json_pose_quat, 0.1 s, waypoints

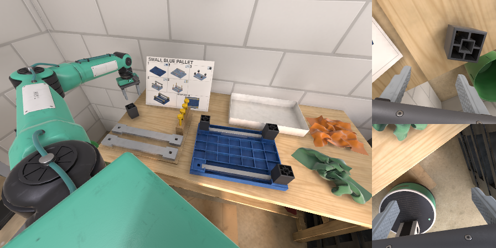R 549 -371 1045, 0 0 -100, 0 -100 0, 110. L 482 762 915, 0 0 -100, -97 24 0, 68. Base. Head 39 46. Camera 110 52 1424, 54 44 -72, 63 -78 0
{"right": {"position": [0.549, -0.371, 1.045], "rotation": [0.001, 1.000, 0.000, 0.000], "gripper": 0.110}, "left": {"position": [0.482, 0.762, 0.915], "rotation": [0.000, 0.618, -0.786, -0.001], "gripper": 0.068}, "base": [0.000, 0.000, 0.000], "head": [0.681, 0.800]}

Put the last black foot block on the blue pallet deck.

{"right": {"rotation": [0.000, 1.000, 0.000, -0.001]}, "left": {"position": [0.436, 0.734, 0.908]}, "head": [0.669, 0.802]}
